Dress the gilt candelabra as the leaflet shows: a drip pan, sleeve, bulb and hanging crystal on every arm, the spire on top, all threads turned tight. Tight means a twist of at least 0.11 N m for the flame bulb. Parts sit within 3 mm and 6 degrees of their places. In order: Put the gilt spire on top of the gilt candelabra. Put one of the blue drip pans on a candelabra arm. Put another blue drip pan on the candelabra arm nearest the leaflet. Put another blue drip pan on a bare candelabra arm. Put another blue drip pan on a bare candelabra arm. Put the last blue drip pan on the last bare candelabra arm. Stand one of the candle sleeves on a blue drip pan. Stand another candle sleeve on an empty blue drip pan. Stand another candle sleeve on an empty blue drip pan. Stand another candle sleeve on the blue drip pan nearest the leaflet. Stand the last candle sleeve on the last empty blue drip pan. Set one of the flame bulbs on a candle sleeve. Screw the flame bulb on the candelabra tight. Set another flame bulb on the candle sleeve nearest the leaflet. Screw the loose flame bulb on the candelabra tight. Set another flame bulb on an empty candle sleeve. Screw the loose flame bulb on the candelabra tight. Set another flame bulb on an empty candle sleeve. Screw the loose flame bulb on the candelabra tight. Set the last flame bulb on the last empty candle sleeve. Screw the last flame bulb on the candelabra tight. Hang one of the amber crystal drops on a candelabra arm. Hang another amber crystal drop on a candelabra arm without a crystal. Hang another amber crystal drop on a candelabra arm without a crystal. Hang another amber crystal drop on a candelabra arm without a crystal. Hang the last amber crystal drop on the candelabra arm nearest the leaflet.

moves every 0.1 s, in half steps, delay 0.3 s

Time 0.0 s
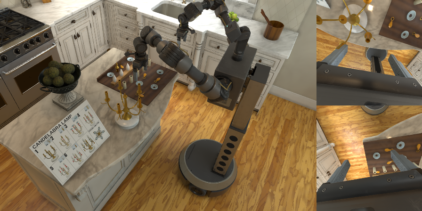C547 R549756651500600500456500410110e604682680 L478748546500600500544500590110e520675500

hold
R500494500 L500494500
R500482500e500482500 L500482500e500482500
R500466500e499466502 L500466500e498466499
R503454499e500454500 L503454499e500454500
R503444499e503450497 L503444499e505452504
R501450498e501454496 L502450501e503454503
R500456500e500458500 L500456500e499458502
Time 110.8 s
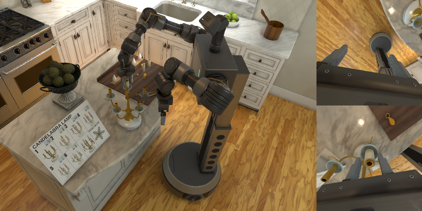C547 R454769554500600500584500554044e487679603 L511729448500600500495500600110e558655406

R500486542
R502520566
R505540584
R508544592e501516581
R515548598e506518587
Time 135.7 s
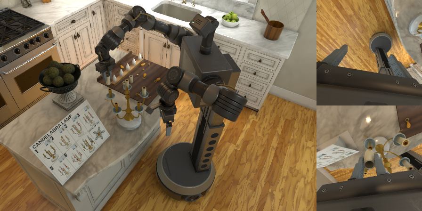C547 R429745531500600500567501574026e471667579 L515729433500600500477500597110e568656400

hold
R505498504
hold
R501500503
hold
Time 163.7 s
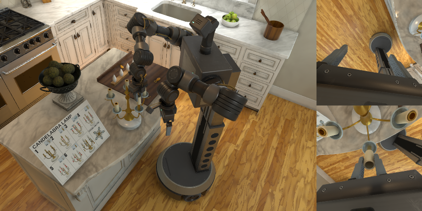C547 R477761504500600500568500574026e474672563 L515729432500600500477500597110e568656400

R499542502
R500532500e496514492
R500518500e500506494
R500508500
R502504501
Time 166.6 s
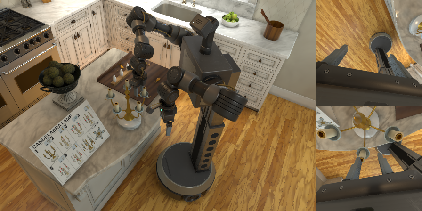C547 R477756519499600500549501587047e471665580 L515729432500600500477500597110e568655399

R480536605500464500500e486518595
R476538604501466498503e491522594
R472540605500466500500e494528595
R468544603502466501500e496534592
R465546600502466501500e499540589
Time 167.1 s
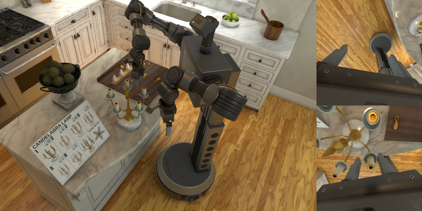C547 R472763547500600500519500598047e467669606 L515729432500600500477500597110e568656399

R460546596500466500500e505540589
R454546594500466500500
R451548593502466501500
R449548590502468501503
R444548587500468500500
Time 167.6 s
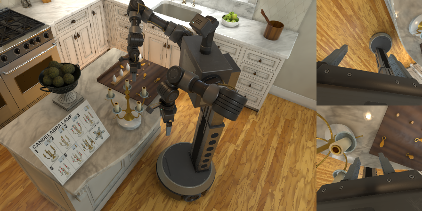C547 R462777576500600499484501599050e467679631 L515729432500600500477500597110e568656399

R439548583500468500500e513556560
R434548579499468502500
R428548579501468503500
R424548573501468503500e502542520
R421548568500468500500e496552511
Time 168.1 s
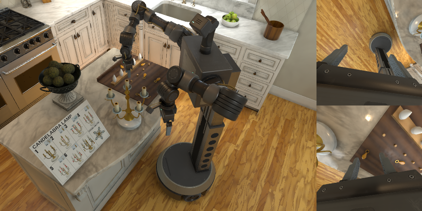C547 R448788596501600500459501591053e471693647 L515729432500600500477500597110e568656400

R424546560500470500500e492544499
R426542555501472503500e487542489
R436536543501476503500e488536487
R453530532499482502503e489530488
R469522521499488502500e493520491
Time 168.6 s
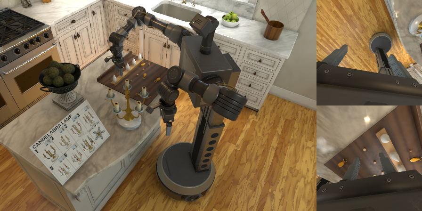C547 R427802617501600500433500574053e470704649 L515729432500600500477500597110e568655399

R481512512499494502500e496508494
R492506506
hold
hold
hold
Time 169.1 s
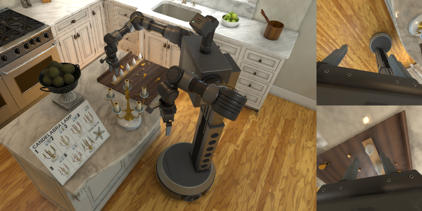C547 R419808623500600500426500568056e468709647 L515729432500600500477500597110e568656400

R500500500
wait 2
R500508500
R501516498
R501530498
R501544498500498500492
R501554498
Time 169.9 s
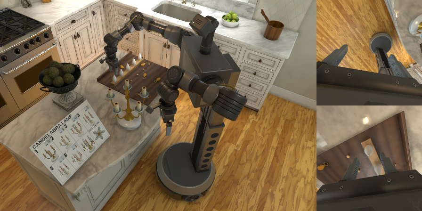C547 R419809622500600500426500568056e467710646 L515729432500600500477500597110e568656400

R502558501500500500487
R500552500
R500544500
R500528500
R502516501
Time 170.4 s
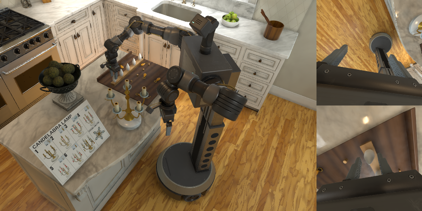C547 R419823622500600500426500567043e466718643 L515729432500600500477500597110e568656400

R501506498
R500502500500500500497
R500500500
R502500501500500500485
hold
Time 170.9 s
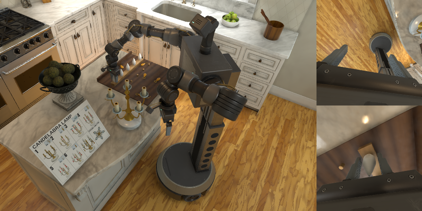C547 R419827622500600500426500567043e465721642 L515729432500600500477500597110e568656400

R500500500
hold
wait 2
R500492500
R500480500
R500462500500498500500
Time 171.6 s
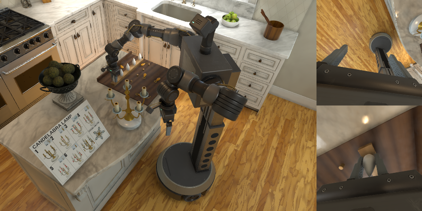C547 R419827622500600500426500567030e465721642 L515729432500600500477500597110e568656400

R501446498500494500500
R502428488500484500500
R503416473500474500500
R506414453501468498500
R509418438501464498500
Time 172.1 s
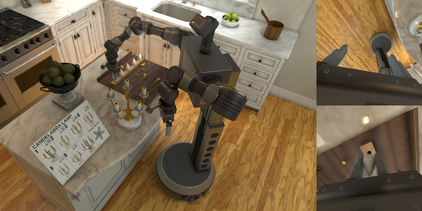C547 R419813620499600500421500561030e467714645 L515729432500600500477500597110e568656400

R509422425501464498500e490442467
R510428417500464500500e487444457
R510430410500462500500
R511434408501462498500
R512434405501464498500
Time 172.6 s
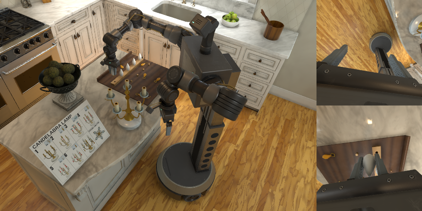C547 R421794604500600500407500536030e465699639 L515729432500600500477500597110e568655400

R512438405500464500500
R511438402498464499500
R511438402500464500500
R511438402500464500500
R513442401500464500500
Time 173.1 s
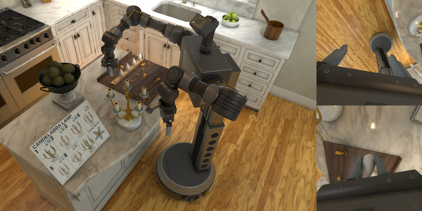C547 R424777579500600500400500502030e462687623 L515729432500600500477500597110e568655400

R511442400498464499500
R511444400500464500500
R511446400500466500500
R512452405500468500500
R511460415500472500500
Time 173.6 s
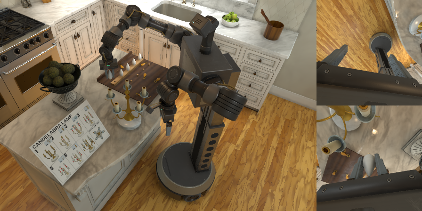C547 R427762553500600500405500469030e463677602 L515729432500600500477500597110e568655400

R508470429500476500500
R506480453500484500500
R504488472498490499500
R500496489
hold
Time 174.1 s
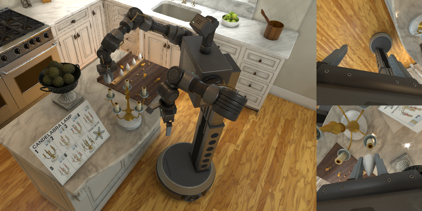C547 R430752532500600500415500447030e467672581 L515729432500600500477500597110e568655400

R499500502500500500500
hold
hold
R503504499
R502510501498500499500
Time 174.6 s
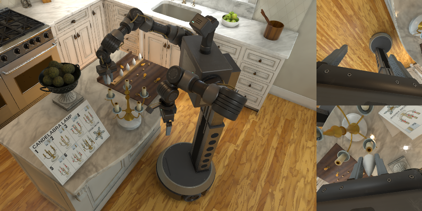C547 R429751531500600500416500446030e467672580 L515729432500600500477500597110e568655399

R500518500495500496500
R500526500493500495500
R500530500
R500532500496500499500
R501524498
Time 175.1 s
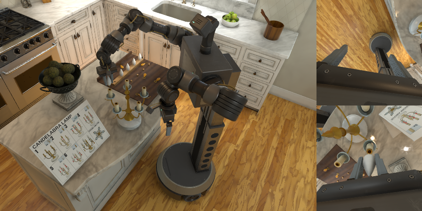C547 R430756531503600497416500446030e466674582 L515729432500600500477500597110e568655399

R502518501
R502510501
R500504500
hold
hold
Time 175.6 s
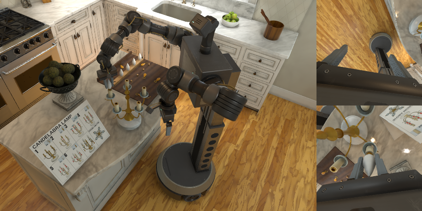C547 R430761530503600496416500446030e464678584 L515729432500600500477500597110e568655399

R502500501
hold
R500500500
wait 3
R500502500
hold
hold
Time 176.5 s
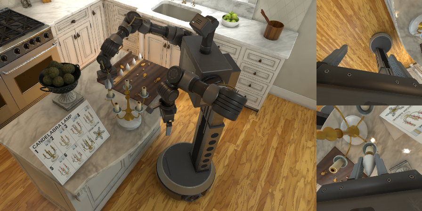C547 R430761530503600496416500446030e464678583 L515729432500600500477500597110e568655399

R500500500500500500516
hold
hold
hold
hold
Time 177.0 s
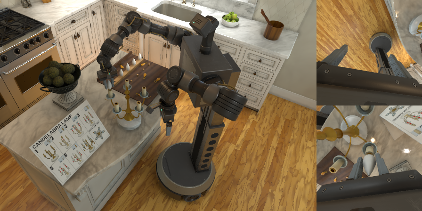C547 R430761530503600496416500446046e464678583 L515729432500600500477500597110e568655399

hold
R501500503502500501500
R501500503504500501503
R500498500503500503500
R500498500503500503504
R500500500505500504500
hold
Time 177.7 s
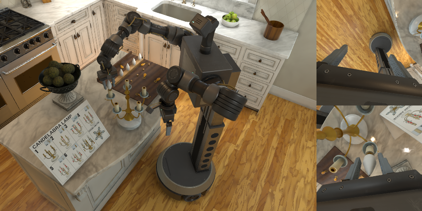C547 R430761530501600498416500446050e464678582 L515729432500600500477500597110e568655399

hold
hold
R499500502500500500475
hold
hold
hold
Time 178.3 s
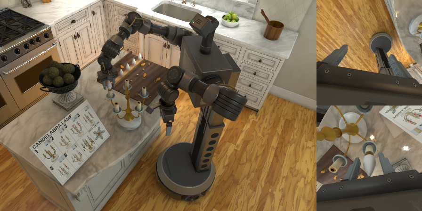C547 R430761530500600500416500446050e464678581 L515729432500600500477500597110e568655399

hold
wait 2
R502502501
R502502501500514500500
R502502501500540500500
R502504501500568500500e501500498
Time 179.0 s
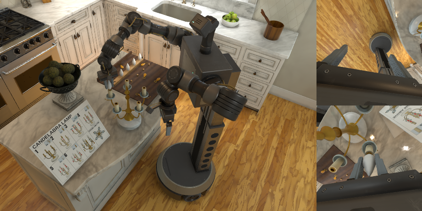C547 R430761531500600500415500447030e464678581 L515729432500600500477500597110e568655399

R502504501500592500500
R502504501500606500500e501498496
R502504501500608500500e503494497
R502504501500608500500
R502504501500610500500e498504499
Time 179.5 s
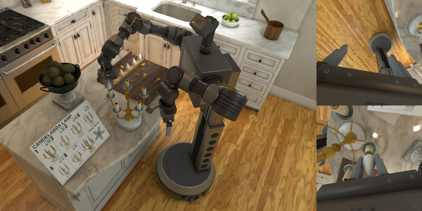C547 R430762531500600500402500518030e464678581 L515729432500600500477500597110e568656400

R502504501500610500500e501498498
R502504501500610500500e500500500
R502504501500610500500e500502500
R502504501500610500500
R502504501500610500500e497504501
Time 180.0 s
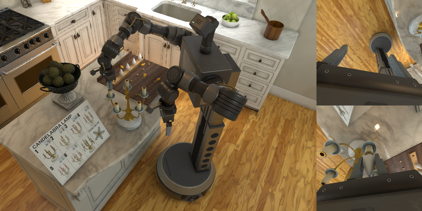C547 R430762531500600500452500588030e464678581 L515729432500600500477500597110e568656400

R502504501498612499500e502494501
R503504499500610500500
R503504499500612500500e500502500
R503504499498610499500e499500502
R503504499498608499500e497502501
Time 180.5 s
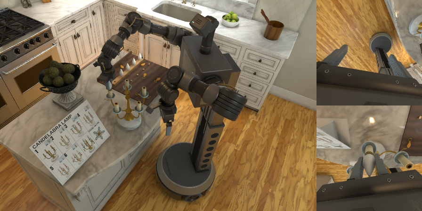C547 R430762531499600500557500582030e464678581 L515729432500600500477500597110e568656400

R503504499498610499500e497502501
R503504499500610500500
R503504499500610500500e499504502
R503504499498610499500e502496501
R503504499498610499500e499498502
